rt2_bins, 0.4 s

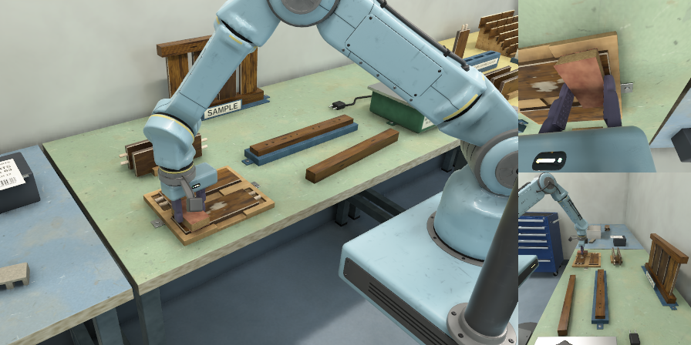R 451 382 40, 0 0 -100, -6 100 0, 41. Base. Camera -206 688 592, 67 -51 -53, -59 -81 2

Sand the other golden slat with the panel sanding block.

0 129 91 127 128 128 128 145 128 128 128
